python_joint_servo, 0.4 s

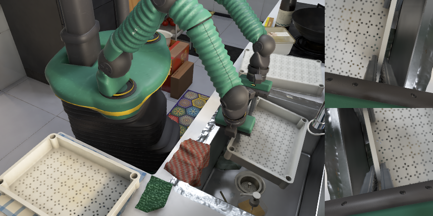R joints 13 31 -9 110 41 46 55, 486 -248 197, 15 36 -92, 96 -29 4, 10. L joints -10 53 31 75 -14 52 110, 525 -120 194, -3 -24 -97, -96 29 -4, 11. Torso joints 490. Base. Camera 391 -960 901, -16 74 -65, 98 21 0
right.servo_j([0.229, 0.549, -0.158, 1.928, 0.710, 0.797, 0.956])
right.gripper.move(0.010)
left.servo_j([-0.175, 0.918, 0.540, 1.305, -0.241, 0.911, 1.912])
left.gripper.move(0.011)
torso.move(0.490)
base.move(0.000, 0.000, 0.000)

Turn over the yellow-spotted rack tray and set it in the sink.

right.servo_j([0.264, 0.772, -0.101, 1.774, 0.789, 0.691, 0.876])
right.gripper.move(0.000)
left.servo_j([-0.221, 1.147, 0.511, 1.065, -0.300, 0.889, 1.856])
left.gripper.move(0.000)
